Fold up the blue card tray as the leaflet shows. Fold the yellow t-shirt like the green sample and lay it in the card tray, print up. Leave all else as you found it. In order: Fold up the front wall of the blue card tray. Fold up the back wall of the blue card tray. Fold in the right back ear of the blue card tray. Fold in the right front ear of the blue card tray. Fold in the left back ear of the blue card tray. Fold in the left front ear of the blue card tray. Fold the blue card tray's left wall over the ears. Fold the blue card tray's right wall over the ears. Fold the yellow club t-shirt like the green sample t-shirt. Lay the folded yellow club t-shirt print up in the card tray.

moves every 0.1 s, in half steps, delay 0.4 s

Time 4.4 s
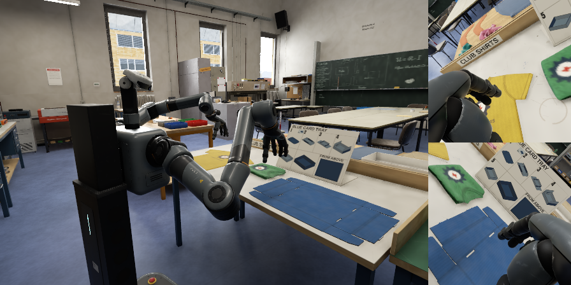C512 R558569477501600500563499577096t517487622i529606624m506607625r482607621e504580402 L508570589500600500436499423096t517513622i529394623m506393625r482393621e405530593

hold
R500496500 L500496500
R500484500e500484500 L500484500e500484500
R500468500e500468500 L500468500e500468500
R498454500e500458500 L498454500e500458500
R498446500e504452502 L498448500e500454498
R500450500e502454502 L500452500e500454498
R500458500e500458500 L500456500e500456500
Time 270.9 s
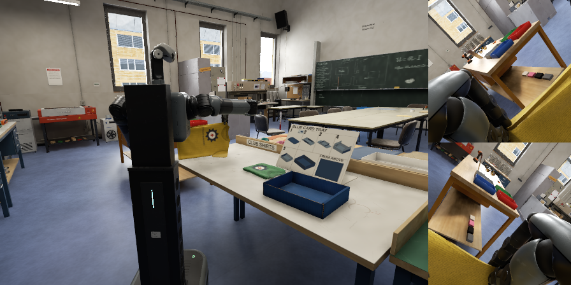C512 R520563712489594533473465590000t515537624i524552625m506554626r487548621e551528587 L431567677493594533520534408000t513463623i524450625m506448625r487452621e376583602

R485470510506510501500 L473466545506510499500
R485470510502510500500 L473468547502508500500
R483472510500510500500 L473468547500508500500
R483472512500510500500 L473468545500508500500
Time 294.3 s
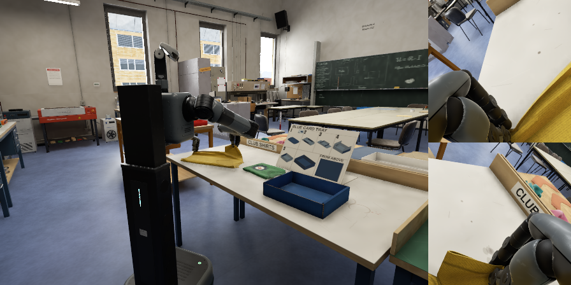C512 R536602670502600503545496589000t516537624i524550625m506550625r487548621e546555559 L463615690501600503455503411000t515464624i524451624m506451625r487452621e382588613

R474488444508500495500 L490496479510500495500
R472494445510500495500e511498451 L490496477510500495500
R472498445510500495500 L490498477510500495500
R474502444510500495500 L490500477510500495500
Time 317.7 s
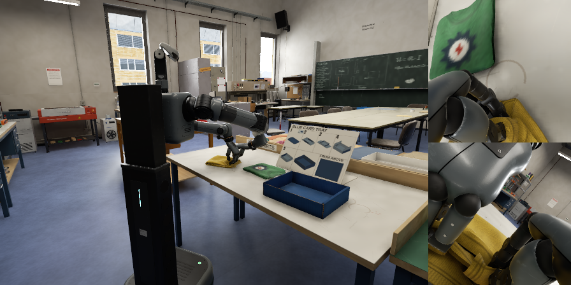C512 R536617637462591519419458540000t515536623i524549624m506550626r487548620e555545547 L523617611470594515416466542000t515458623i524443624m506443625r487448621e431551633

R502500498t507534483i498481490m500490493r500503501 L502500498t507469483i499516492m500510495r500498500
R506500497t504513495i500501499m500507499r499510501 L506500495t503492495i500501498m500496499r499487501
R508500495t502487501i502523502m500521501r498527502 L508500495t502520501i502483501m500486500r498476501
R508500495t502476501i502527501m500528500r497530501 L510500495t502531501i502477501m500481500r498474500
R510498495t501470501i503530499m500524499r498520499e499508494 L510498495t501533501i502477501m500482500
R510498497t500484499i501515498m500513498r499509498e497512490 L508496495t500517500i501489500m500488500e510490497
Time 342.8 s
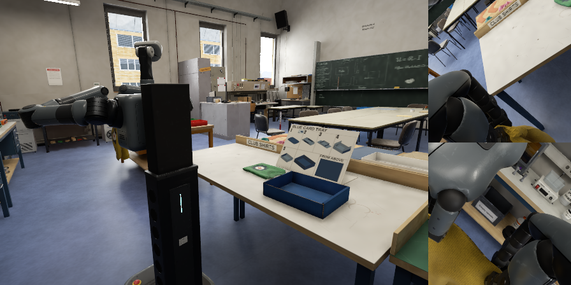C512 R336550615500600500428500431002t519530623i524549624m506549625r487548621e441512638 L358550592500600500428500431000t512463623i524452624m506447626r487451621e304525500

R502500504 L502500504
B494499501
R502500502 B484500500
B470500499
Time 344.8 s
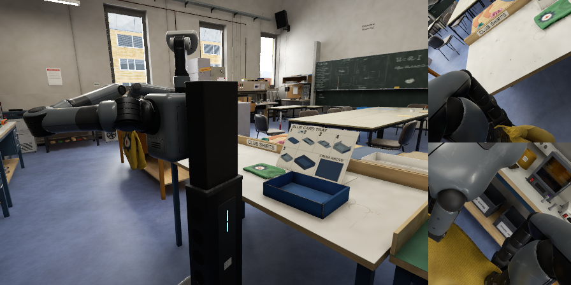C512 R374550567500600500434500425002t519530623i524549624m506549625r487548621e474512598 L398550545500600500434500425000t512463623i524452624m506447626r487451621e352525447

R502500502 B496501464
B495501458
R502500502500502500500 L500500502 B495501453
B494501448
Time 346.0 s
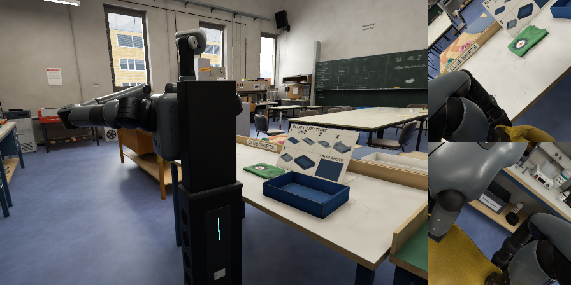C512 R419550594500600500411500455002t518530623i524549624m506549625r487548621e521512588 L433550566500600500411500455000t512463623i524452624m506447626r487451621e354525488

B491501417
B491501416
B491501414
B491501413
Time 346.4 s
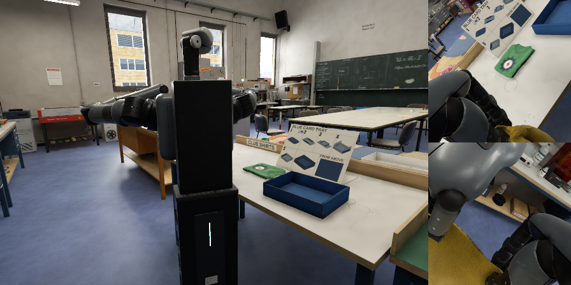C512 R451550602500600500403500477002t518530623i524549624m506549625r487548621e548512572 L458550571500600500403500477000t512463623i524452624m506447626r487451621e363525513

B490501414
B490501415
B491501417
Rm500486492 B492501418
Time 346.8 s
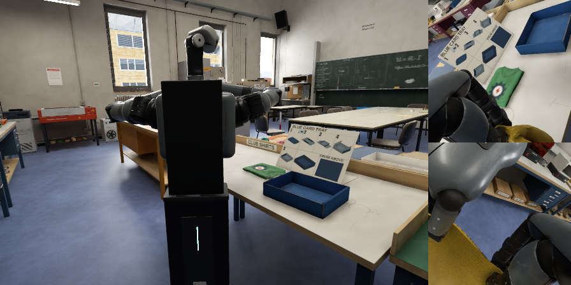C512 R482550602500600500400500499002t517530623i524549624m506549625r487548621e573512548 L482550570500600500400500499000t512463623i524452624m506447626r487451621e379525538

B492501420
B491501422
B492501425
B492501429
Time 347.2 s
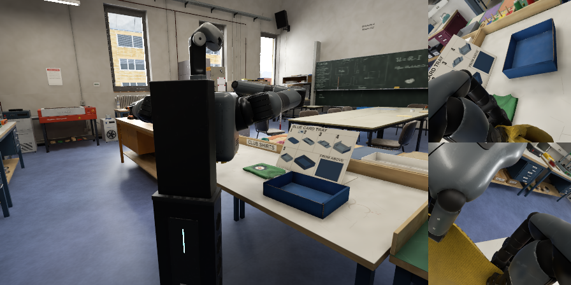C512 R522550592500600500404500528003t516530623i524549624m506550625r487548621e592512518 L512550561500600500404500528000t512463623i524452624m506447626r487451621e401525557

B493501433
B493501437
B494501441
B494501446
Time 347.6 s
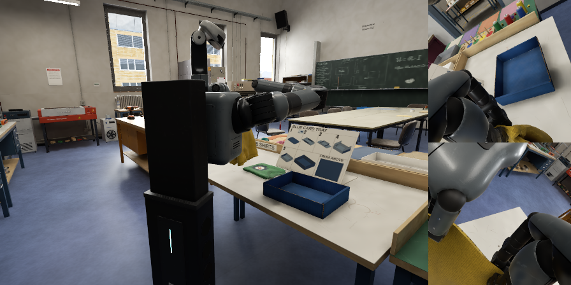C512 R550550576500600500413500549003t515530623i524548624m506550625r487548621e601512487 L534550548500600500413500549000t513463623i524452624m506447626r487451621e425525570

B495501452
R498500502 B496501457
B496501462
R498500502 L498500502 B497501468
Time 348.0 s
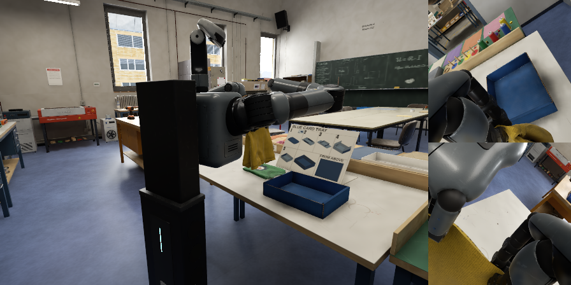C512 R570550558500600500424500565002t515530623i524548624m506550626r487548621e604512461 L549550534500600500424500565000t513463623i524452624m506447626r487451621e447525576

B497501475
B498501481
L498500502 B499501487
R498500504 B500501493
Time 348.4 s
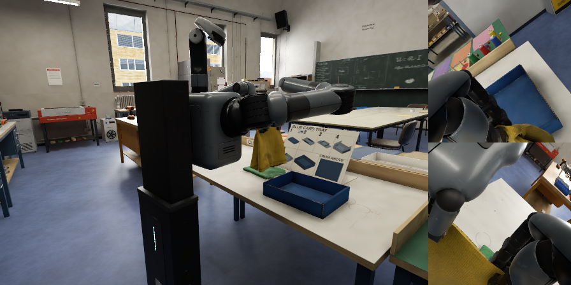C512 R581550545500600500432500574002t514530623i524548624m506550626r487549621e602512443 L557550523500600500432500574000t513463623i524452624m506447626r487451621e462525578

R498500504 L498500502
hold
hold
hold
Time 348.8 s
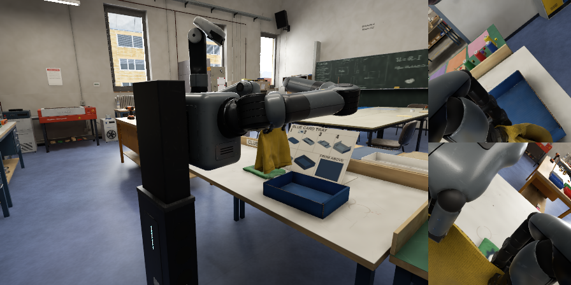C512 R585550539500600500436500577002t514530623i524548624m506550626r487549621e601512435 L560550519500600500436500577000t513463623i524452624m506447626r487451621e469525578

B500500500
hold
hold
hold
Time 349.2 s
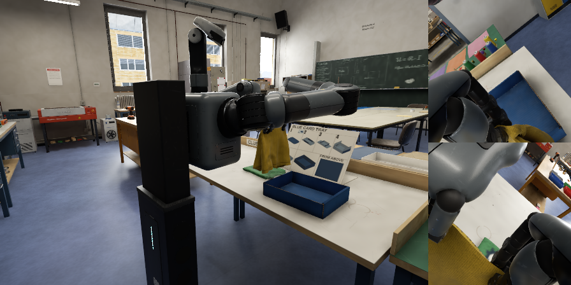C512 R585550539500600500436500577002t514530623i524548624m506550626r487549621e601512435 L560550519500600500436500577000t513463623i524452624m506447626r487451621e469525578

hold
hold
hold
hold
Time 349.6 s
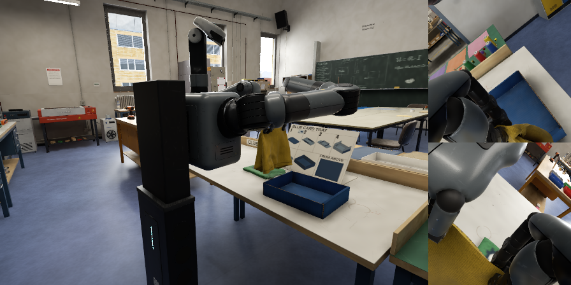C512 R585550539500600500436500577002t514530623i524548624m506550626r487549621e601512435 L560550519500600500436500577000t513463623i524452624m506447626r487451621e469525578

hold
hold
hold
hold
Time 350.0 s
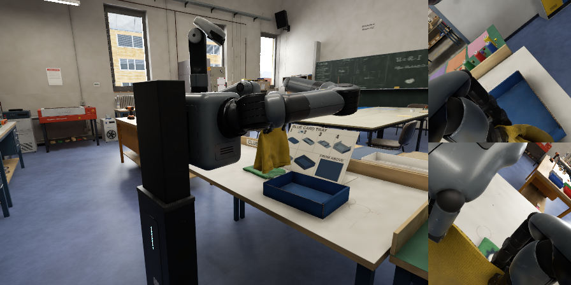C512 R585550539500600500436500577002t514530623i524548624m506550626r487549621e601512435 L560550519500600500436500577000t513463623i524452624m506447626r487451621e469525578

hold
hold
hold
hold
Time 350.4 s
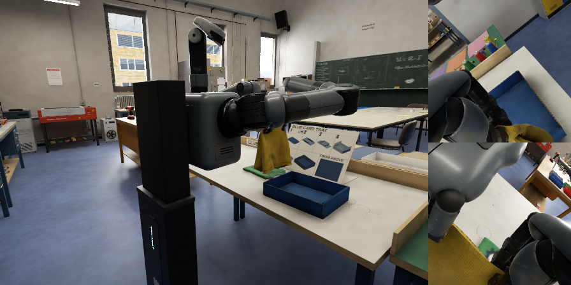C512 R585550539500600500436500577002t514530623i524548624m506550626r487549621e601512435 L560550519500600500436500577000t513463623i524452624m506447626r487451621e469525578

hold
hold
hold
hold
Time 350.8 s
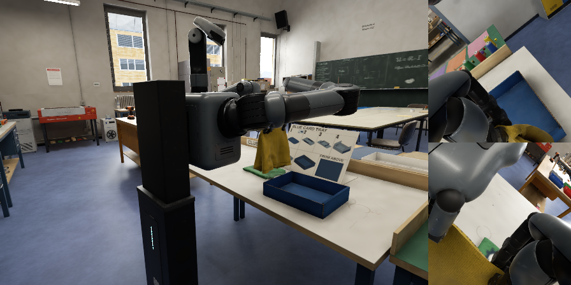C512 R585550539500600500436500577002t514530623i524548624m506550626r487549621e601512435 L560550519500600500436500577000t513463623i524452624m506447626r487451621e469525578

hold
hold
hold
hold
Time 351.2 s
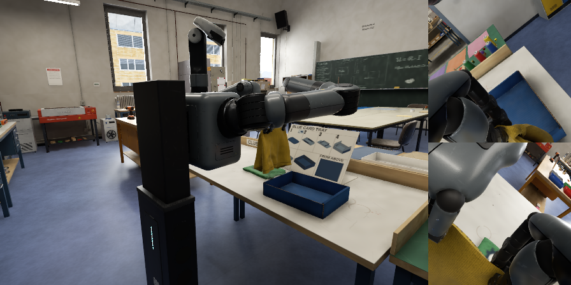C512 R585550539500600500436500577002t514530623i524548624m506550626r487549621e601512435 L560550519500600500436500577000t513463623i524452624m506447626r487451621e469525578

hold
hold
hold
hold
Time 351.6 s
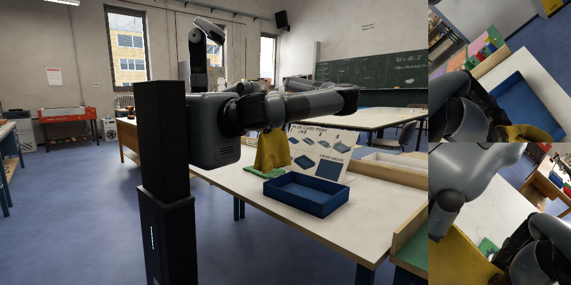C512 R585550539500600500436500577002t514530623i524548624m506550626r487549621e601512435 L560550519500600500436500577000t513463623i524452624m506447626r487451621e469525578

hold
hold
hold
hold
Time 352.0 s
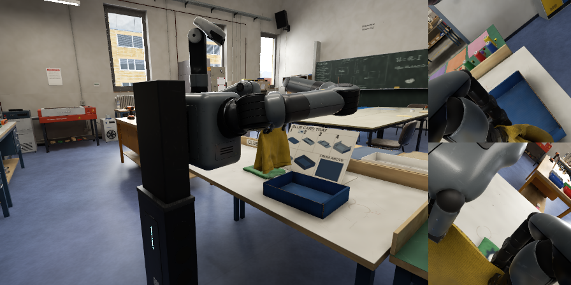C512 R585550539500600500436500577002t514530623i524548624m506550626r487549621e601512435 L560550519500600500436500577000t513463623i524452624m506447626r487451621e469525578

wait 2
R491512509 L491514509
R482526518 L484528518500498500500
R480536522 L482536522
R484538520 L484538518
R491542509 L491542509
R498542498 L500542498
R509538489 L509538487
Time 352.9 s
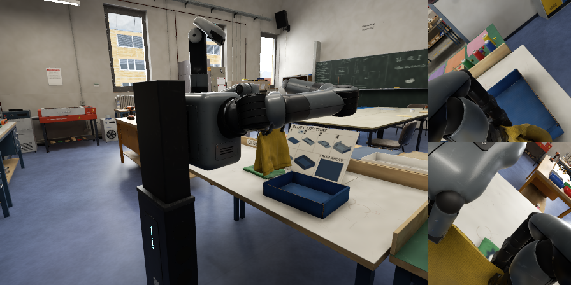C512 R583553541500600500436500577002t514530623i524548624m506550626r487549621e601513436 L559553520500600500436500577000t513463623i524452624m506447626r487451621e466526578

R516532480 L518532478
R523520471 L523520471
R527510467e505496467 L527510467
R528504465 L528506465e542504494
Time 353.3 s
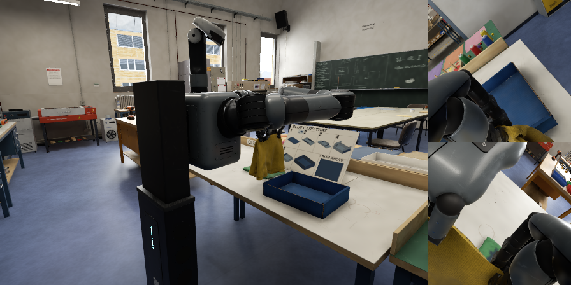C512 R581562543500600500436500577002t514530623i524548624m506550626r487549621e600517438 L556562523500600500436500576000t513463623i524452624m506447626r487451621e462530578

R528504465 L528504465
R527504467 L528506465
R527508467 L527510465
R529510467 L529510467
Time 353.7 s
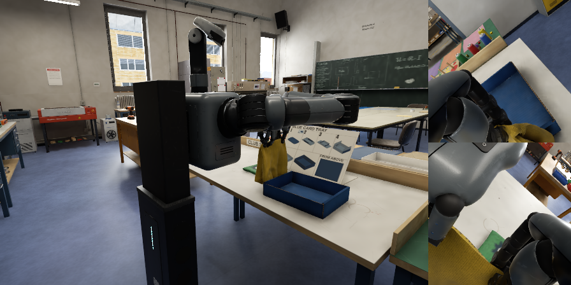C512 R584567539500600500436500577002t514530623i524548624m506550626r487549621e601519433 L560567518500600500436500576000t513463623i524452624m506447626r487452621e469533577

R527514467 L527512467
R527516469500500502500 L527516467
R525518469 L525518467
R525522471 L525522469
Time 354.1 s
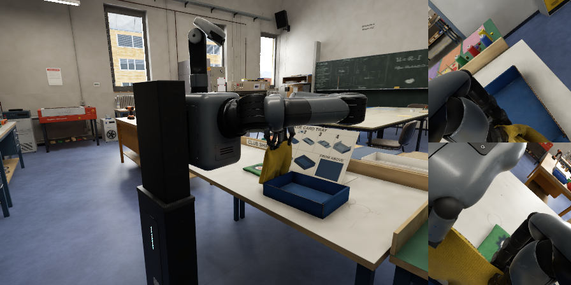C512 R591568530500600500436500577002t514530623i524548624m506550626r487549621e602519426 L567568510500600500436500577000t513463623i524452624m506447626r487452621e478535575

R523524471 L523524469
R523526471 L523526471
R521528474 L521528472
R522528476 L521530474
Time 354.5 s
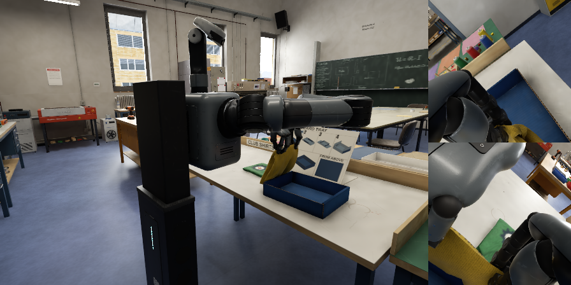C512 R597572524500600500436499577002t514530623i524548624m506550626r487549621e602520420 L573572503500600500436500576000t513463623i524452624m506447626r487452621e486537572

R520530476 L520530476
R518532478e498502484 L520532476
R518534478 L518534476
R518532478 L518534478
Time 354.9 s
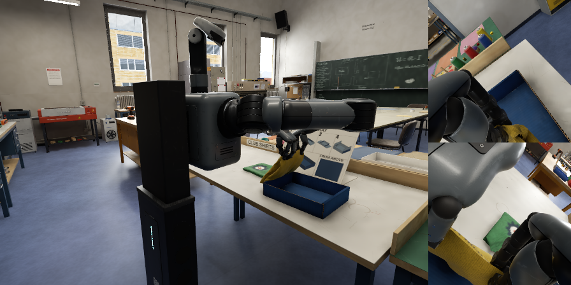C512 R601577518500600500436500577002t514530623i524548624m506550626r487549621e602522415 L578577497500600500436500576000t513463623i524452624m506447626r487452621e492540568

R518534478 L518534478
R518536480 L518536478
R516536480 L516536478
R516536480 L516536480
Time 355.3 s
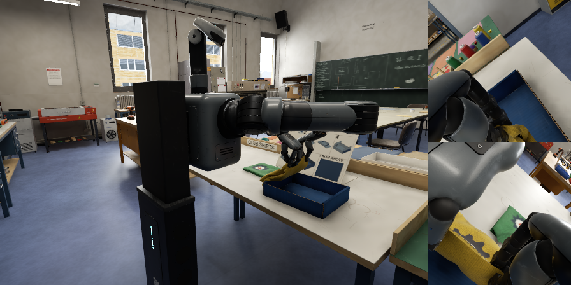C512 R606584512500600500436500577002t514530623i524548624m506550626r487549621e601524412 L583584491500600500436500577000t513463623i524452624m506447626r487452621e497544564

R516536480 L516536480e516510480
R516536480 L516538478
R516536480 L516536480
R516536480 L516536480
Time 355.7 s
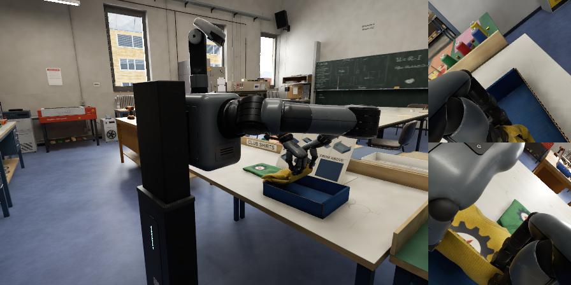C512 R610592508500600500436500577002t514530623i524548624m506550626r487549621e601527410 L586592486500600500436500577000t513463623i524452624m506447626r487452621e501547560

R516536480 L516534478
R516534480 L516534478
R518532478 L518534476
R520530476 L521532474
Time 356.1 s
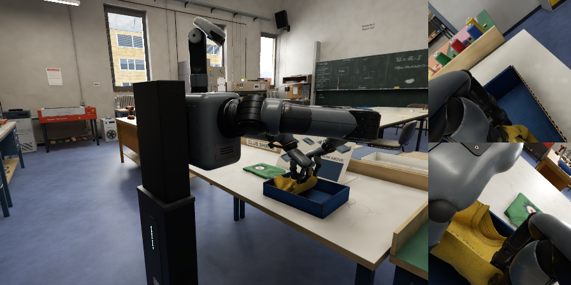C512 R614600503500600500436500577002t514530623i524548624m506550626r487549621e600530408 L590600482500600500436500576000t513463623i524452624m506447626r487452621e504550556

R521530474 L521530474
R523526473502500500500 L523524471
R521520474e497504492 L523520471
R514510482e500496496 L514510482
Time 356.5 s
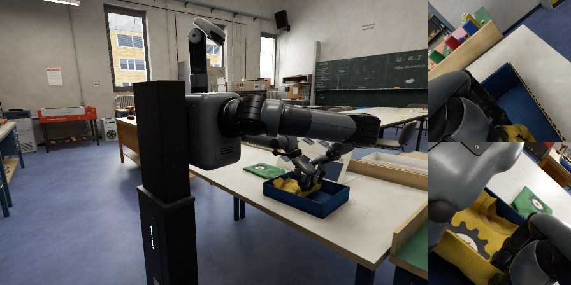C512 R617607499500600500436500577002t514530623i524548624m506550626r487549621e600533407 L594608477500600500436500576000t513463623i524452624m506447626r487452621e508553550

L503504494
hold
hold
hold
